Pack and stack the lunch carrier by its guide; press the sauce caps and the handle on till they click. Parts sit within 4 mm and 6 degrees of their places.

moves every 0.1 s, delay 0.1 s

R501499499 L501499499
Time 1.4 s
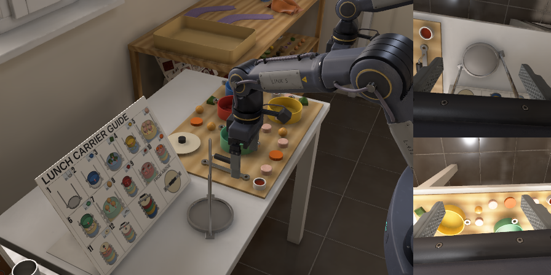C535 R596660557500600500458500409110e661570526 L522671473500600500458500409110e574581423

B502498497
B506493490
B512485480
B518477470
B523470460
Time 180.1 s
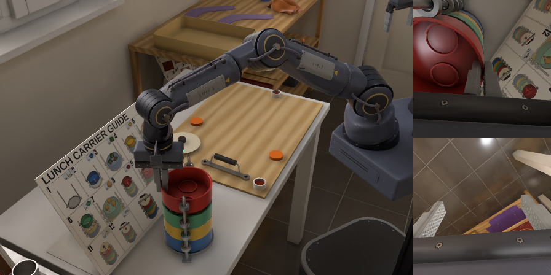C535 R676660662500600500413500451110e711570599 L472685464500600500400500503004e534612509

L501503500
hold
hold
L502500500500500500540
L502500500500500500540
L502500500500500500540
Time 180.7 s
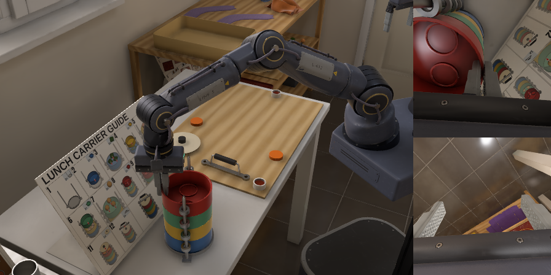C535 R676660662500600500413500451110e711570599 L472687464500600500400500503004e534613509

L502500500500500500540
L501499500500500500540
hold
hold
hold
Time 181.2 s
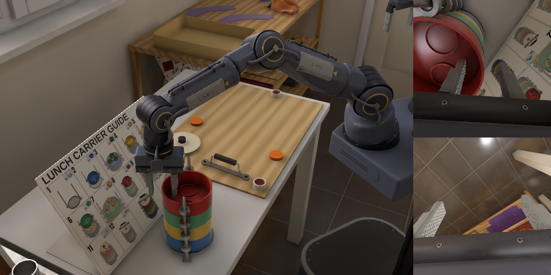C535 R676660662500600500413500451110e711570599 L472687464500600500400500503053e534613509

hold
hold
L501493499
L501482499
L502468500
L504457501
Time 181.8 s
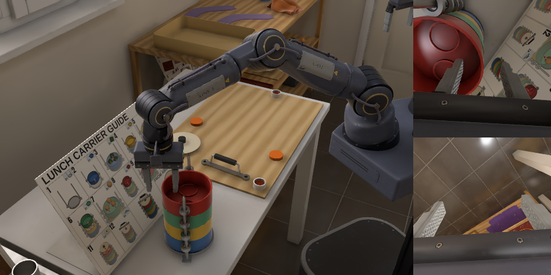C535 R676660662500600500413500451110e711570599 L471682464500600500400500503054e534612509

L509453505
L516458510500499500500e514474513
L525468518500498500500
L535483524500498500500
L541497527500498500500
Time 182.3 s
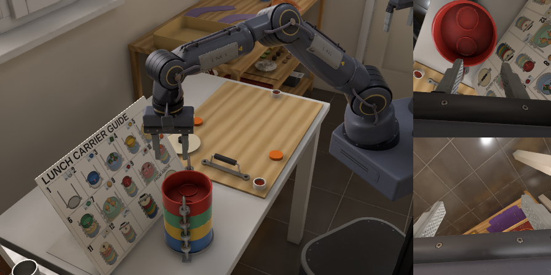C535 R676660662500600500413500451110e711570599 L480662470500600500400500502054e542598514

L542508528
L542517528500498499500
L541522528
L538525525500498499500
L537528525
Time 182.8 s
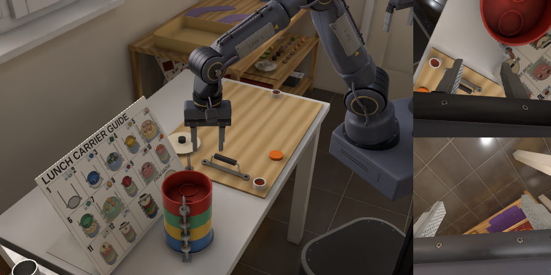C535 R676660662500600500413500451110e711570599 L501670486500600500400500498054e562579521

L535530524501498500500
L534532524501498500500
L532533522500498500500
L531534521500498500500
L530536521500498500500
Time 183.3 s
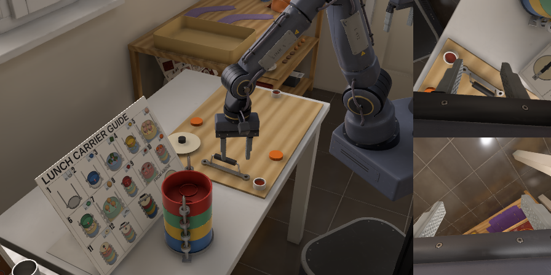C535 R677660662500600500413500451110e711570599 L520687499500600500400500494054e571574519

L529538520500498500500
L527539519500498500500
L526540518
L522536514500499500500e475516511
L516528510
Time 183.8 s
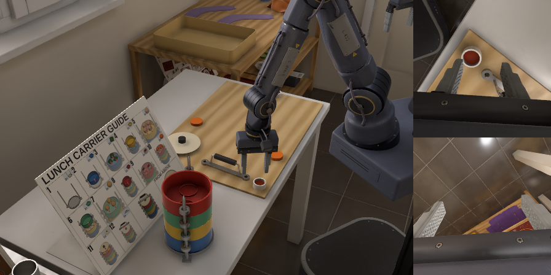C535 R677660662500600500413500451110e711570599 L534709510500600500400500491054e563578523

L510518506
L505507502
hold
L501499500
hold
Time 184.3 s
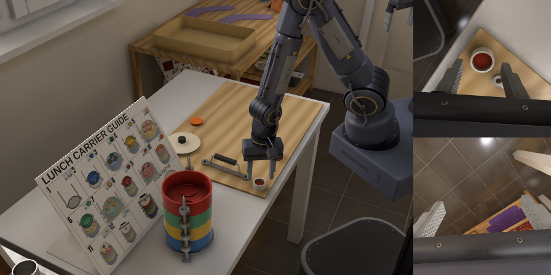C535 R677660662500600500413500451110e711571599 L538716512500600500400500491054e557582524

L501504500
L501512500
L500516500
L500514499
L501508499
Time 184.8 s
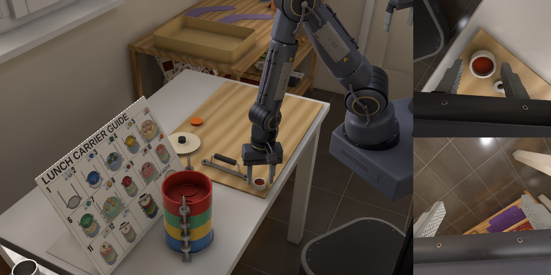C535 R676660662500600500413500451110e711571599 L538721512500600500400500491054e553586523

L501503499
hold
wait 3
L500499500
L499499500
hold
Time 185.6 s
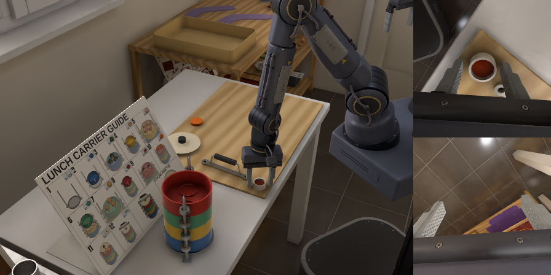C535 R676660662500600500413500451110e711571599 L538723512500600500400500491054e551587522

hold
hold
L501500499500500500479
hold
hold
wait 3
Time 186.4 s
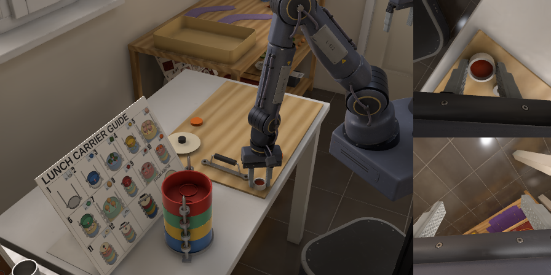C535 R676660662500600500413500451110e711571599 L537723512500600500400500491038e551587522

hold
hold
L500492499501500500494
L500480499
L498467498
L494455494500501500500
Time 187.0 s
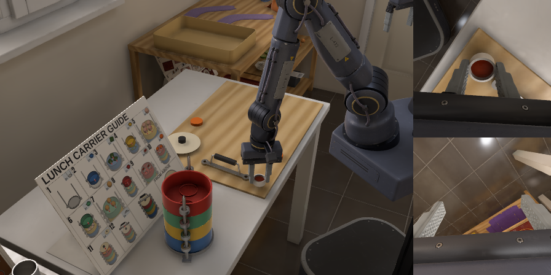C535 R676660662500600500413500451110e711571599 L537717512500600501400500491037e554584523

L488451489500502500500
L483453485500502499500e535481489
L478456480499502499500
L473458477499503500500
L470461474
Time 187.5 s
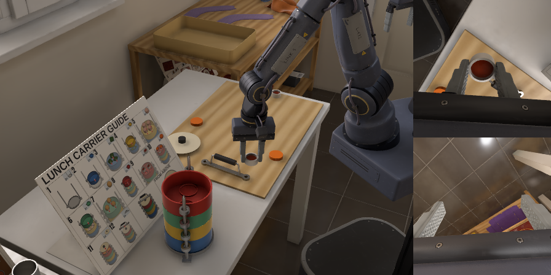C535 R677660662500600500413500451110e711570599 L528692505500600500400500494037e574573519

L468465472500502500500
L465468471500503500500
L464472471500503500500
L463474470500503500500
L463476469
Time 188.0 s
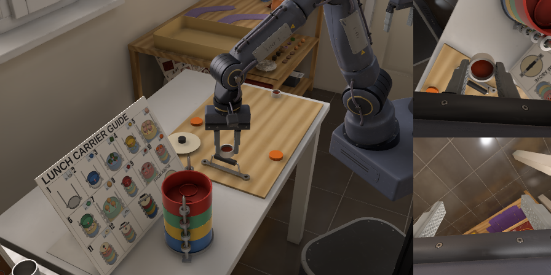C535 R677660662500600500413500451110e711570599 L510674489501600500400501499037e570574520

L462479468500502501500
L461483467500503501500
L466490472
L473497477
L484500486
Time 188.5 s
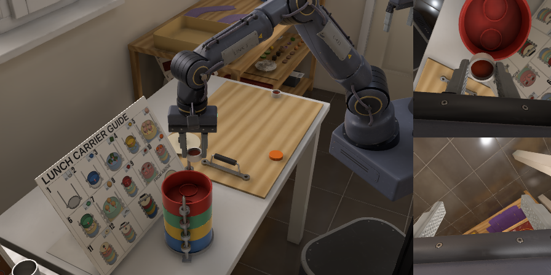C535 R676660662500600500413500451110e711570599 L490666473501600501400501503037e551587520

L494500494
hold
hold
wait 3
L502499500
hold
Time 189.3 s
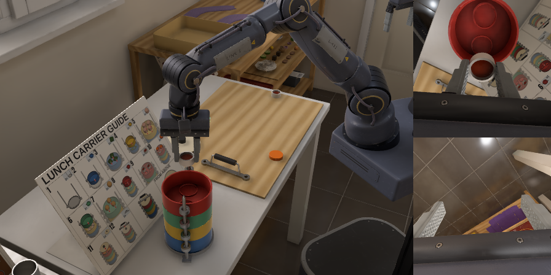C535 R676660662500600500413500451110e711570599 L487666471500600500400500503037e547591518

hold
hold
L501510500
L501522500
L501531500e490511504
L501535499
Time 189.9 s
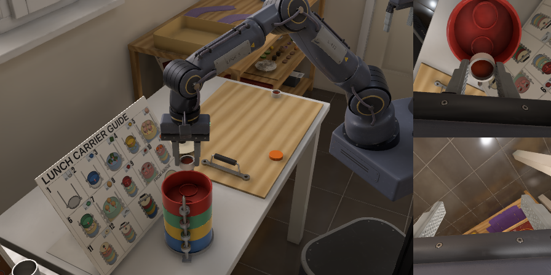C535 R676660662500600500413500451110e711570599 L487671471500600500400500503037e546593518

L501533500
L502526499
L502517500
L501512500
L501509500
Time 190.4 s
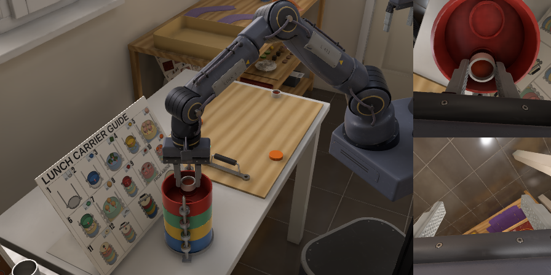C535 R676660662500600500413500451110e712571599 L487687471500600500400500503037e541598519

L501507499
hold
hold
L501500500500500500514
L501500500500500500511
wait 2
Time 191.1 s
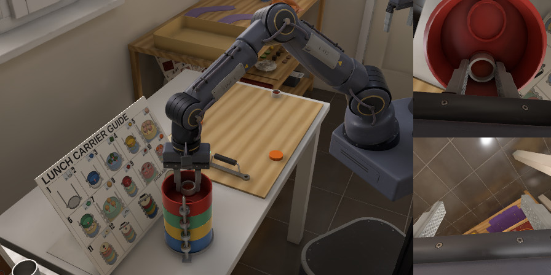C535 R676660662500600500413500451110e711571599 L487690471500600500400500503037e540599518

hold
hold
L502497499
L502487499
L501474500
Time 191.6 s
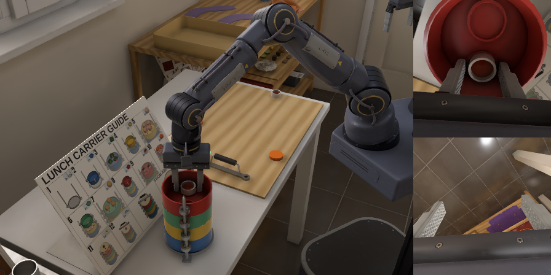C535 R676660662500600500413500451110e711571599 L487689471500600500400500503048e540599518

L501462501
L503454503
L508458513e518479509
L513467525
L518478538
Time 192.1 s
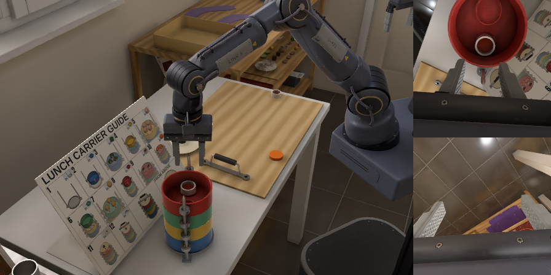C535 R676659662500600500413500451110e711571599 L489669475500600500400500503048e547591520

L522488544
L523497546500499499500
L523502547
L523506548500499500500
L523508548500499500500
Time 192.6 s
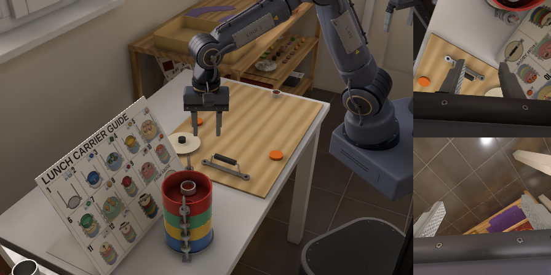C535 R676660662500600500413500451110e711570599 L500666500500600500400500502048e565577525

L523510547
L522511546501499500500
L522512546501498500500
L522513546
L523514546500499499500
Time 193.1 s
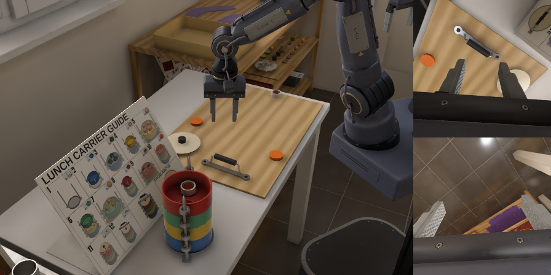C535 R677660662500600500413500451110e711570599 L512673526500600500400500500048e577571520

L522514545
L523515547500499500500e500500516
L523515546e500500521
L522515546501499500500
L521515545501498500500
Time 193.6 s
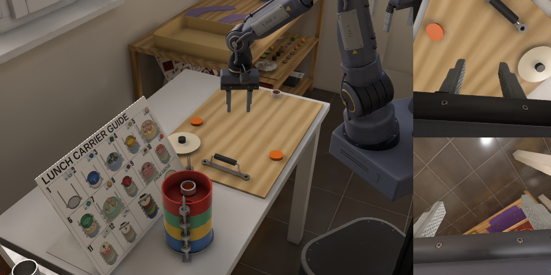C535 R677660662500600500413500451110e711571599 L523681552500600499400500498048e577571527

L522516545
L522516546
L522517545501499500500
L522517545
L521516545500499500500
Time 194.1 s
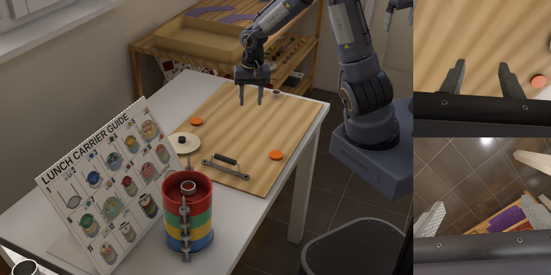C535 R677660662500600500413500451110e712570599 L535691577500600500400500495048e577573544

L521516545500499500500e507512540
L521517545501499500500e508513539
L522517546501499500500e508515537
L522517545e509517535
L521516544501499500500e511518534
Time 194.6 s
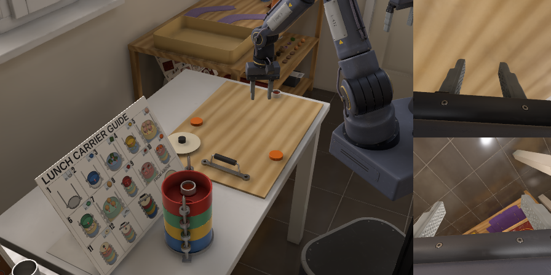C535 R677660662500600500413500451110e712570599 L546700603500600499400500494048e580580565

L522516546501499500500
L521516545501499500500
L521516545501499500500
L521515545500499500500
L521515545
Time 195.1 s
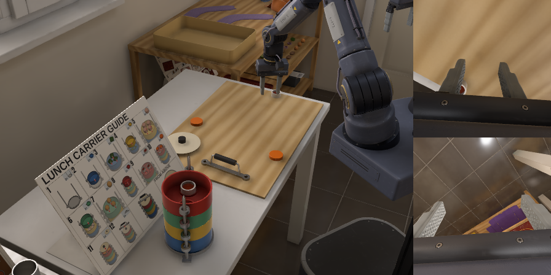C535 R677660662500600500413500451110e712570599 L558709628500600500400500491048e587591583

L520514543
L517511535
L513508526
L506503513
L501500503
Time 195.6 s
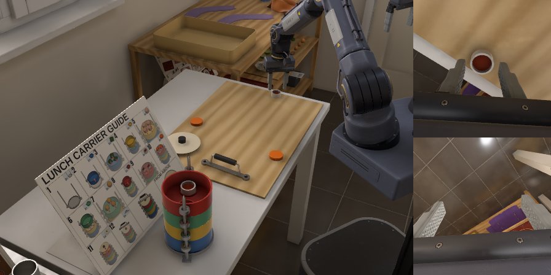C535 R677660662500600500413500451110e712570599 L566716647500600499400500491048e593604595

hold
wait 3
L499499499
L498500499
L498500499
hold
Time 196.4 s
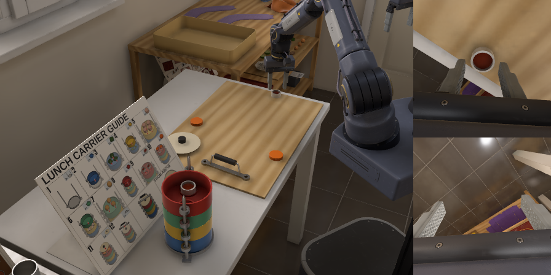C535 R677660662500600500413500451110e712570599 L566716648500600500400500491048e593605596

hold
L500507499
L500515499501499500500
L500516499
L500511498
